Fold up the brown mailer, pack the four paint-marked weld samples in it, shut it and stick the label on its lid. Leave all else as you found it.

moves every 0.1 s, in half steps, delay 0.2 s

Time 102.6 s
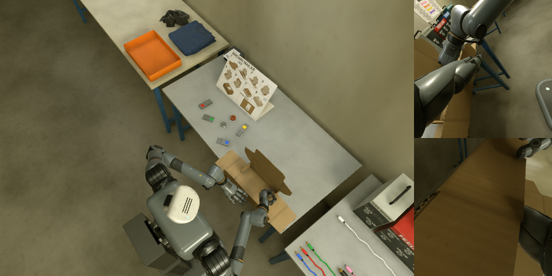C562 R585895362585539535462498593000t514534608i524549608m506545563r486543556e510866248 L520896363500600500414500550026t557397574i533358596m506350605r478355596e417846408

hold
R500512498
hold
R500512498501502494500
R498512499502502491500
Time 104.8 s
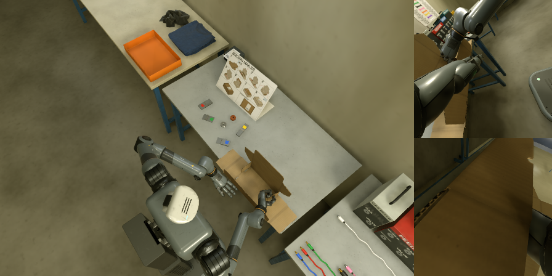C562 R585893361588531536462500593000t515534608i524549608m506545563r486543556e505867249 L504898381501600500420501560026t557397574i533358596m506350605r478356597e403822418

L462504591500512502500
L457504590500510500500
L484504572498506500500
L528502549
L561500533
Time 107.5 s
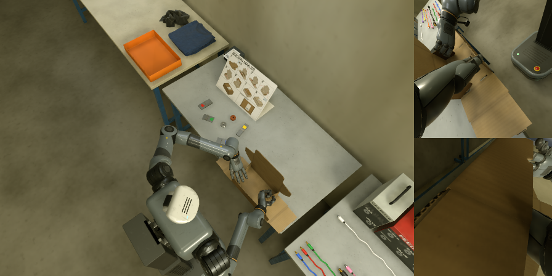C562 R585893361588532536462500593000t516534609i524549609m506545563r486543556e505867249 L527891404485596524449472582027t557397574i533357596m506350606r478356597e438824426

hold
hold
L489504513483490488500
L473508527465480475500
L454506539467472475500
L440504543477466483500i500501500
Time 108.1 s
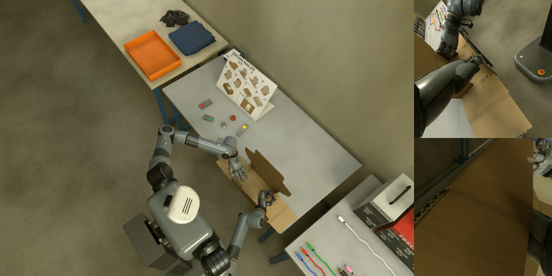C562 R585893361588532536462500593000t516534608i524549609m506545563r486543556e505867249 L524892406493599511442487580027t557397574i533356595m506350606r478356597e430823426

L425506538490458492500i500501501
L412510529498450499500e400432486
R501516498 L410518509500442500500i500500501e407422480
R502516500504502493500 L413524489500436502500e416432472
R502514500 L433526468498440500500e423484458
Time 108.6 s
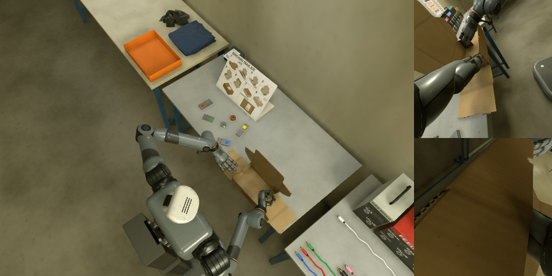C562 R585893361588532536462500593000t516534608i524549609m506545563r486543556e505867249 L504894414500600501413500549027t557397574i533357596m506350606r478356597e403809422

R502514500504502493500t505521485 L453524457498448499500e422540440
L464526453500448500500
R504514501 L463530447502438501500
R504512501504502491500 L463534445502432501500
L468544452502438501500
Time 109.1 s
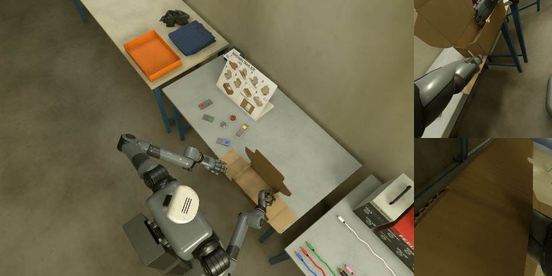C562 R585893361588531536462500593000t516534608i524549609m506545563r486543556e504867250 L489901401500600499400500497027t557397574i533357596m506350606r478356597e382821403

L481556461502448501500
L497572476502462501500
L512574491500476502500
L538546514500488500500
L553512533
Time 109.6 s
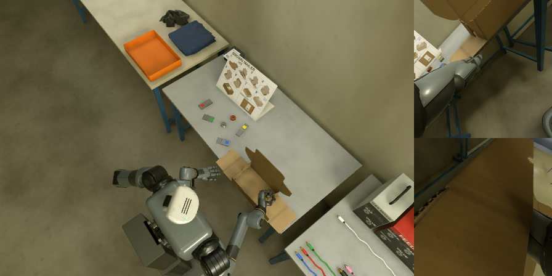C562 R585893361589529536462499593000t516534608i524549609m506545563r486543556e503867250 L485916392500600500410500456027t557397574i533357596m506350606r478356597e379844369

L537486526
Ri499486490 L512476509500502502500
L502482500
hold
hold
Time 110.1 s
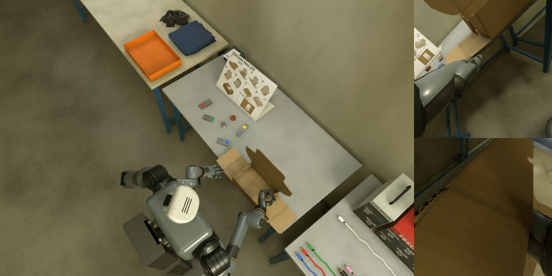C562 R585893361589529536463500593000t516534608i524549609m506545563r486543556e503867250 L492914397500600500411500455026t557397574i533358597m506350606r478356597e384848373

hold
Li500499498
L499494504500502500500
R504514501 L495472513500510500500
R504514501504500493500 L493452524500522500500
R505512503504500491500 L499446531500534498500i500498498
R503512503504500491500 L508446535500540498500
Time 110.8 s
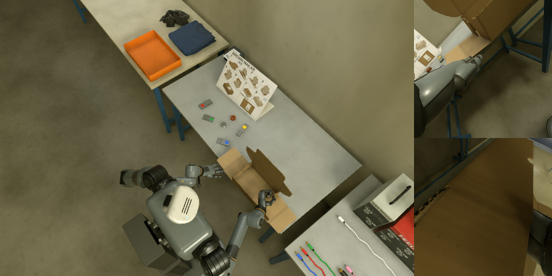C562 R585893361589529535463500593000t516534609i524549609m506545563r486543556e503867251 L491910398499600500408500460026t557397574i533359597m506350606r478356597e382843380

L519446537500542500500i500497497
L527448537500546500500
L532448532500548498500
L537446526500548498500i501495495
L542450521498548500500i500499498m500496495
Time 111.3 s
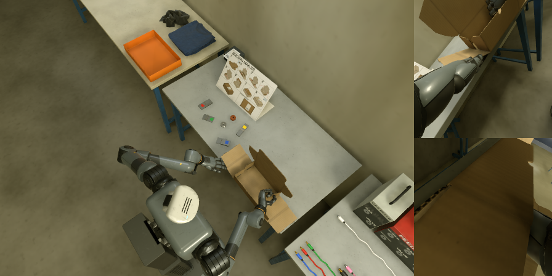C562 R586892362590527535464499593000t517534609i524550610m506545563r486543556e501868252 L495897407499600500400499498026t557397574i533358598m506351606r478356597e387820408

L545454518498546500500i500501501m500496495
L552454513500546498500i500502502
L550460505500544498500m500494493
L533474501497528497500i500502502m500492490
L515488501497510497500i500502503m500491488
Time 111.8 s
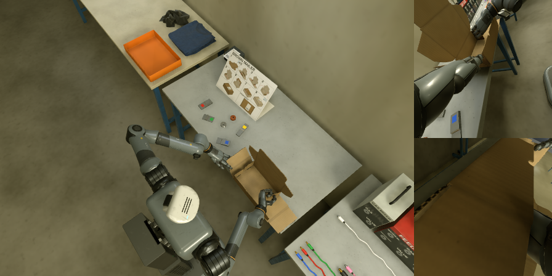C562 R586892362590527535464499593000t517534609i524550610m506545563r486543556e502868252 L506884412499600501409498541025t557397574i533356595m506355610r478356597e402809422

L506494501m500490487
Lm500489485
Lm500488484
Li500502502m500488483
Li499504505m500486482
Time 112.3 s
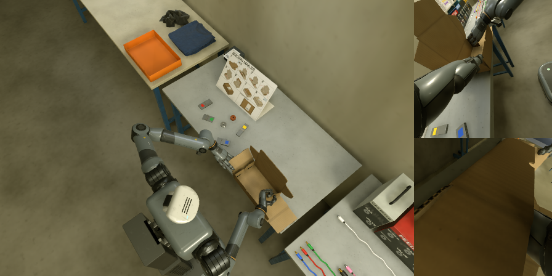C562 R586892361590528535464500593000t517534609i524550610m506545563r486543556e502868252 L508883412499600501412498548024t557397574i534354593m506357612r478356597e403810422

Li499505507m500483478
Li500503504m500490492
Lt509506503i499508510m500492495
Lt523530519i498518521m500503504r501505505
Lt516559537i496531528m500515509r501512512
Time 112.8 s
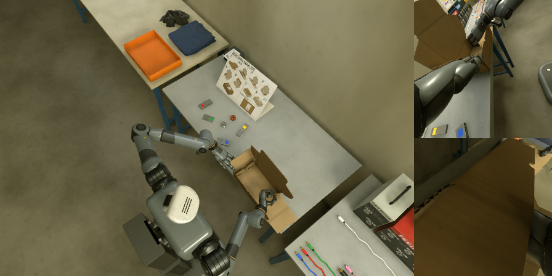C562 R586892362590528534464500593000t517534609i524550610m506545563r486543556e502868252 L508883412499600501412499547026t558397574i534352589m506357610r478356597e403810422

Rt503522485 Lt484584545i496532525m500526509r503525519
Lt442585532m500520505r503525516
Lt445561513r502519510
Lt467532500i499514506m500506500r501513505
Lt487514496i499513505m500505499r501509503
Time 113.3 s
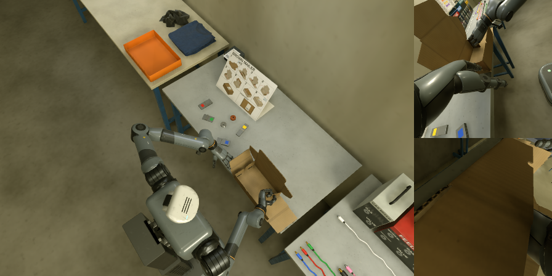C562 R586892362590527534464499593000t517534609i524550610m506545563r486543556e501868253 L508882412500600500412500548088t542492625i530384619m506390625r481382617e403810422

Lt493505498i499513504
Li500501501
Lt498501500i500496499m500499500
hold
Lm500498500
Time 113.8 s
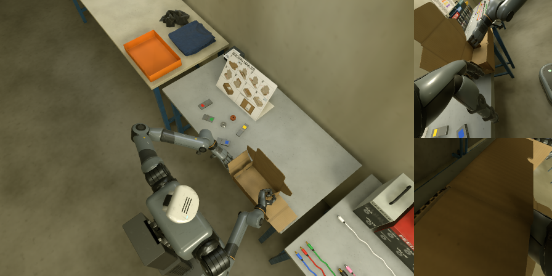C562 R586892362590527535464499593000t516535608i524550610m506545563r486543556e501868252 L509882412500600500412500548096t517512622i529398624m506396624r482393621e403810422

hold
Lm500498500
R501520498501498498500
R504522499500498498500 Lm500498500
R506524499498500499500
R506524499498500500500 L502500500
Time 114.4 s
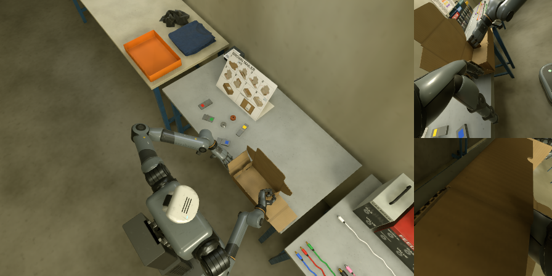C562 R586892362589528535463499593000t516535608i524550610m506545563r486543556e503868252 L508882412500600500412500548096t517513622i529394624m506393624r482393621e403810422

R504522499
hold
hold
L539492501488510484500t500498501i500502501m500502501r500502500
L576484501478522468500t500493502i499507501m500508500r501508500
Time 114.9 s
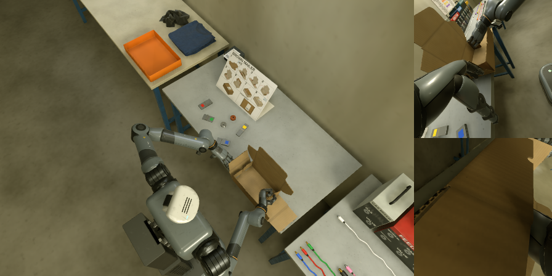C562 R586893363588531535463500593000t516535608i524550610m506545563r486543556e505867252 L508882412500600500412500548096t517513622i529394624m506393624r482393621e403809422

L589480502475526463500t500488502i499511501m500512500r501512500
L584482499475524465500t500487501i499512500m500511499r501512500
L568486492479522472500i499511500m500511500r501512500
L550492484483520479500i499511500m500512500r501512500
L536494479486518485500i499512500m500512500r501512500
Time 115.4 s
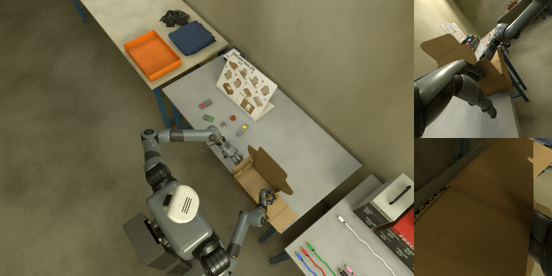C562 R586893363588532535463500593000t516535608i524550610m506545563r486543556e505867251 L529877411527593476429536561074t517499625i528409625m506408624r483408621e416827421

L530496477489516488500t499497498i499511500m500511500r501511500
L525498476489514488500t499491499i500505500m500505500r500505500
L523504474487512487500t500489500i500504500m500503500r500504500
L523514474485508489500t500489500
L521522475488504493500t501494500i500504500m500503500
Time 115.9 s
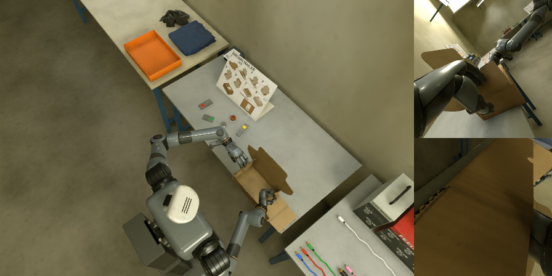C562 R586893363588531535463500593000t516535608i524550610m506545563r486543556e505867252 L537876404534586461444552565049t517490623i526424625m506423624r485422621e426836418

L519528477498504499500t501484498i499508499m500506499
L517534477508504506500t502476495i499513497m500508498
L515534484520504514500t499501500i500495500m500498500
L510534489528502522500i501490501
L507538486533502525500t499515503i501487502
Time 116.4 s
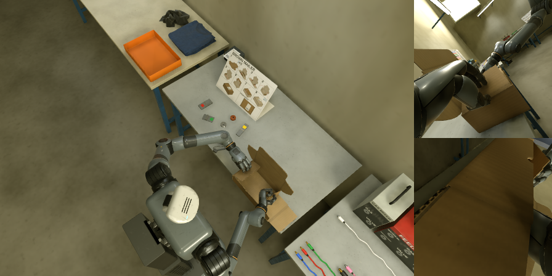C562 R586893362588532535463500593000t516535608i524550610m506545563r486543556e506867251 L541882398531586461447550568022t518470621i525434623m506430623r485424621e432839417

L505550485533500527500t499517503i501491501e523474519
L505564485531500528500t499521504i501494501
R502516500 L505580487529500528500t499524504i500497500m500499501
R507504504500500502500 L507506504498500500500t499527505i500503500 B500500500
R509506504499500502500 Lt500511501i500505500
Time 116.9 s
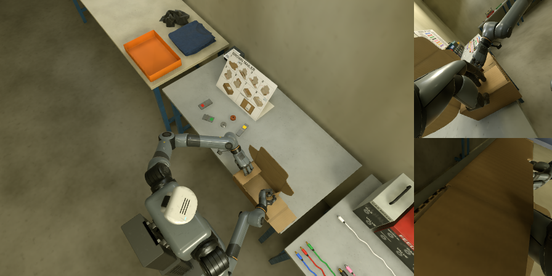C562 R586893362588532534464501593000t516535608i524550610m506545563r486543556e506867252 L541889397510599489440515578043t517481623i527419625m506424624r485424621e438832422

R502506501t503520486 Lt500495500
L494500499t500490499
Lt500490499m500502500
Lt501496499i500505499m500504499r500503500
Lt501486498i499512498m500507498r501507500
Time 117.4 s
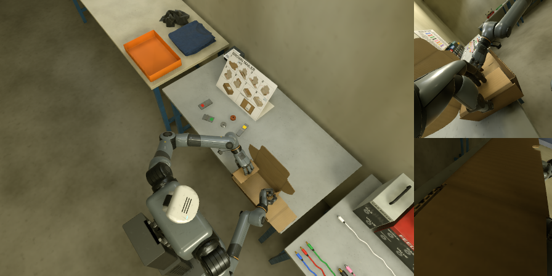C562 R587893363588533534464500593000t516535608i524550610m506545563r486543556e506867251 L543885398516597482441523577046t516486624i526424625m506422625r485424621e436832422

Lt502477496i499516497m500509498
Lt501484498i499510498m500505499
Lt501490498i499509499m500507500r500504500
Lt500497499r501509500
L501504498498500499500t500498500i500505500r501507500
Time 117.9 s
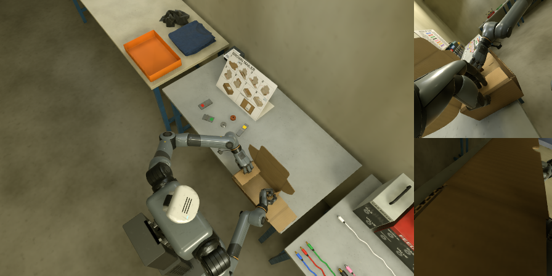C562 R587893363588533534464500593000t516535608i524550610m506545563r486543556e506867251 L543885399516597482440524577024t517473622i525435623m506432623r485431621e436832422

R502506500 L500506498495500497500t500501500i500499500m500497501r500499500
L497508497493500496500t500504501i501492501m500492501r499491500
R502506501 L497512495490500494500t500506501i501490501m500491501r499491500
L497512495490500494500t500506501i501490501r499492500
L497508497490500494500i501494500m500497500
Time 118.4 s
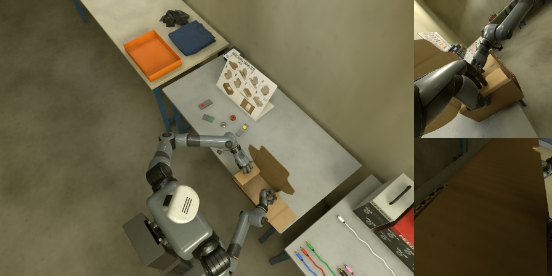C562 R587893363588533535464500593000t516535608i524550610m506545563r486543556e506867251 L543885398519595477441530575032t517478623i526430625m506429624r485430621e435834421

R502506501 L497508497t500501500i500498500
L499510496500500502500m500499501
L503516495506500507500i500501500m500499501
L505524495513500511500
L503526495515500513500
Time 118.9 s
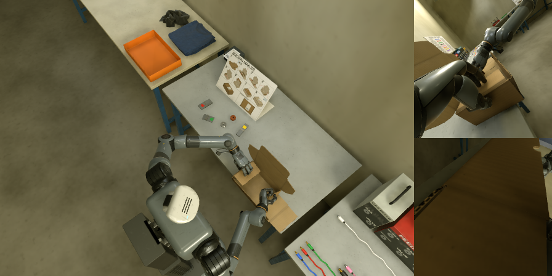C562 R587893363588533534464500593000t516535608i524550610m506545563r486543556e507867252 L542887397521595475442533574039t517481624i526425625m506425624r485425621e435835420

R502506500 L500524498t500499500
Lm500501502
Lt500497500i500502500m500499501r500504500
Lt500493499i500504499m500501500r500505500
Lm500501500
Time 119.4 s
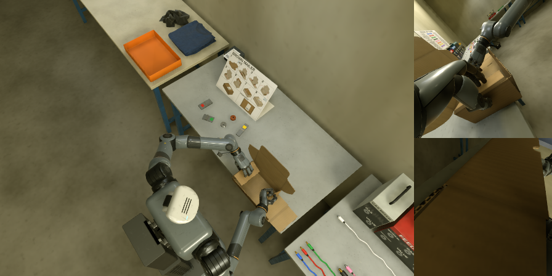C562 R587893363588533535464499593000t516535608i524550610m506545563r486543556e507867252 L543888396517597480440526576040t517481624i526426625m506424624r485426621e436834420

L497510503493500497500t500496500i500502500m500500501r500499500
L495502505481500488500t500505501i501494501m500494501r499493500
L494490508473500482500t500513500i501488500m500489500r499490500
L494484508470500478500t500515500i501487500m500489500r499487500
L490482517467500475500i501489499r499489500
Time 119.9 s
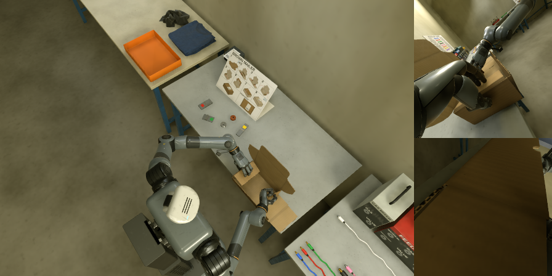C562 R587893363588533535464499593000t516535608i524550610m506545563r486543556e507867252 L542887397525592469443540572049t517485624i527420625m506418625r485422621e433837418

L482486527460500470500i501495500
L472484537465500475500t500501500i500499500m500498500e489520480
L463478544477500483500i500501500
L450464534495500495500t501500500
L437452513510500508500t501496500i500502500m500502500
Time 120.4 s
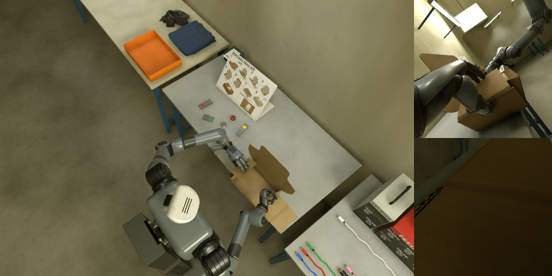C562 R587893363588533535463500593000t516535608i524550610m506545563r486543556e507867252 L536881404543572446455569556069t516496624i527410625m506410625r484411621e429843413

L430460481518496514500t501492500i500504500m500503500
L429484453516492517500t500501500i500500501m500501500e403446506
L433502433516492517500t500503500i500499500
L438512428518490516500
L455524428519490518500
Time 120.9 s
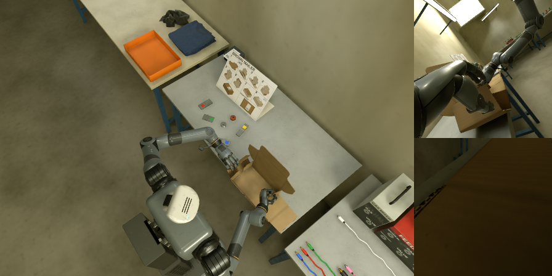C562 R587893363588533535463500593000t516535608i524550610m506545563r486543556e507867252 L518875397537583458445555562065t517494624i527412625m506412625r484411621e406831415

L473536428521492522500
L494546432522492524500
L513550440522492524500e539486526
L523550448521494522500e549518517
L530544452521494520500
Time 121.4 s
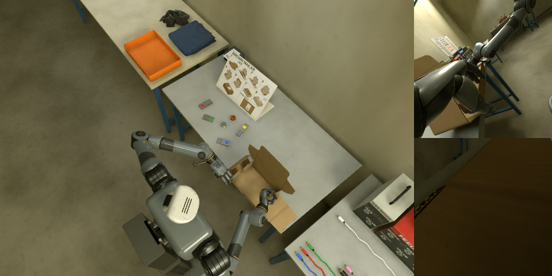C562 R587893363588533535464500593000t516535608i524550610m506545563r486543556e507867252 L512885380521595479431530565067t517495624i527412625m506411625r484411621e403820419

L535532465516496515500
L540514485510498508500
R502506500496500501500 L533500501
R501504498494502508500 L519498504
R501506498491504514500 Lr500499499
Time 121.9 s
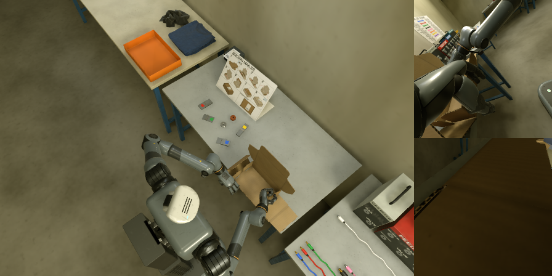C562 R587893363588534534464500593000t516535608i524550610m506545563r486543556e507867252 L520892373510599491426514566067t517495624i527412625m506411625r484412621e415831419

R501506498491504516500
R501506496491504514500t503519488i499484489 L502500501
L508498506
R498506499497500503500 L511498510
L512498509
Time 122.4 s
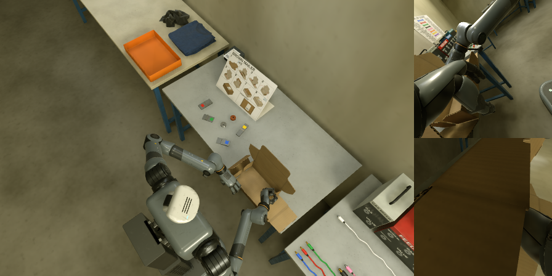C562 R587894362584545530466500594000t515536607i524550610m506545563r486543556e512866250 L521892373511599491426514566067t517495624i527412625m506411625r484412621e416831419

R497508497i499484487 L512498507r500499500
L507498504
hold
hold
R500506498 Lr500499501
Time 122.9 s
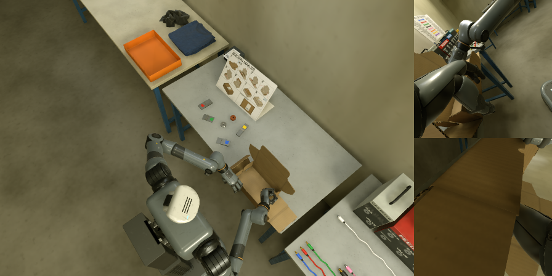C562 R587894362584545531466500594000t515536607i524550610m506545563r486543556e512866250 L523891375511599491426514566067t517495624i527412625m506411625r484411621e417831419

R500506500499500494500
R500506500501500487500
R500506498501502485500 Lr500499500
R502504500502502483500
R502502501502500483500
R502502500503500485500
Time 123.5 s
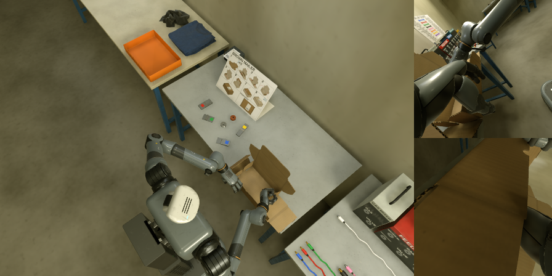C562 R587894362587538531467500594000t515536607i524550610m506545563r486543556e506867252 L523891375511599491426514566067t517495624i527412625m506411625r484411622e417831419

R502502500502500489500
Lr500500499
hold
hold
R502500500493500506500
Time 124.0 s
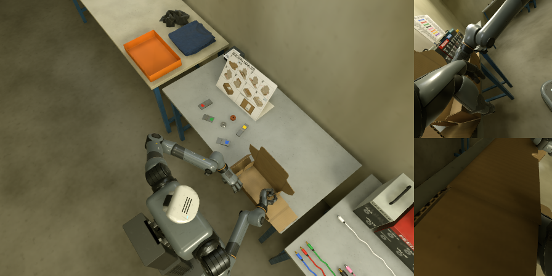C562 R588893362590530532467500594000t515535608i524550610m506545563r486543556e503868254 L523891375511599491426514566067t517495624i527412625m506411625r484411621e417831419

R502500500487500513500
R500498500490500509500 L505502503
L510504506
R498502500 L507504504r500500501
hold
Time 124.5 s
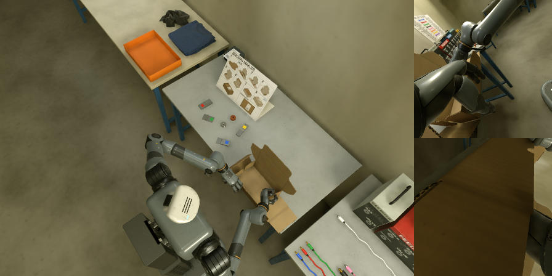C562 R588893362587538530466503594000t515535608i524550610m506545563r486543556e509867251 L524891375511599491426514566067t517495624i527412625m506411625r484411621e418832419

hold
hold
R498506500499500496500
R498508500503500493500
R500510500504500493500 L500500502
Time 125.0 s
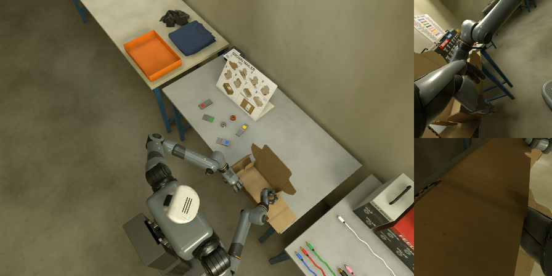C562 R588893362588537530467503594000t515535608i524550610m506545563r486543556e508867252 L525892376511599491426514566067t517495624i527412625m506411625r484411621e418832419

R500510500502500491500 Lr500500499
R502510500502500491500
R502510500502500491500
R502510500502500491500 L502500501500498500500
hold
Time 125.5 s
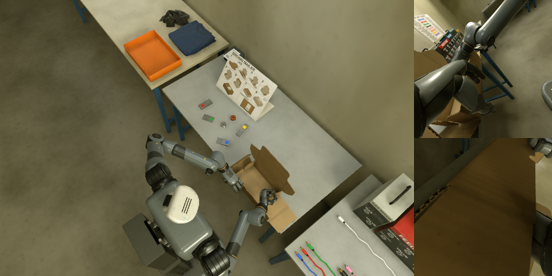C562 R588894362589532531467501594000t515535608i524550610m506545563r486543556e504868254 L524892376511599491426514566067t517495624i527412625m506411625r484411621e418832419

hold
R502510500 L475498506495502497500
L450494516490504492500
L447494537482508484500e436460496
L457494555476510477500e438486481
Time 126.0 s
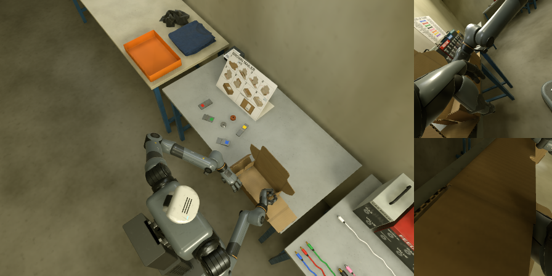C562 R588894362589533531467502594000t515535608i524550610m506545563r486543556e504868253 L519891377513598487427518566067t517495624i527412625m506411625r484411620e413827420

L465494570471512474500e447520465
L468492585466514469500e468546458
L476490600461516466500
L498492607462514468500
L524496605467514473500
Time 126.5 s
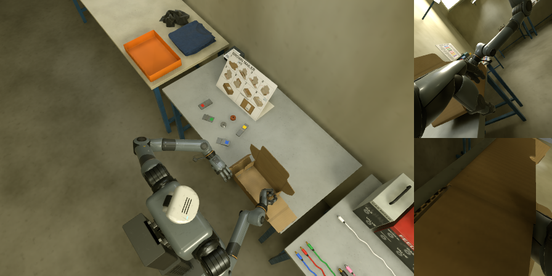C562 R587894362589533531467502594000t515535608i524550610m506545563r486543556e505868253 L510888396535585460445553564067t517495624i527412625m506411625r484411620e402833412

L547500588475510481500
L563502568483506490500
L570502545491504496500e600508516
L572502526495502497500e589500512
L563504504
